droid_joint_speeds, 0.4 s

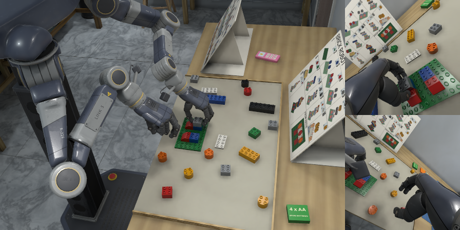R joints 55 47 -97 135 17 -100 63, 365 -125 175, 1 0 -100, 100 0 1, 44, tips 15 18 124, 24 76 126, 6 76 125, -10 40 66, -22 39 59. L joints 41 51 -108 106 12 -76 77, 434 69 52, 0 0 -100, -100 3 0, 32, tips 15 -22 124, 24 -70 125, 6 -69 125, -10 -42 56, -22 -42 51. Torso joints 607. Base. Camera 667 -897 976, -24 71 -67, 97 24 -9

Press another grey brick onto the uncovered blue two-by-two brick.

[-0.25, 0.09, 0.42, 0.07, 0.24, -0.28, -0.01, 0.55, 0.000, 0.000, 0.000, 0.000, 0.000, 0.000, 0.000, 0.000, 0.000, 0.000, 0.000, 0.000, 0.000, 0.000, 0.000, 0.02, 0.20, 0.24, 0.29, 0.29, -0.26, -0.11, 0.55, 0.000, 0.004, 0.000, 0.000, -0.005, 0.000, 0.000, -0.006, 0.000, 0.000, 0.003, 0.012, 0.001, 0.006, 0.016, 0.000, 0.000, 0.000, 0.000]
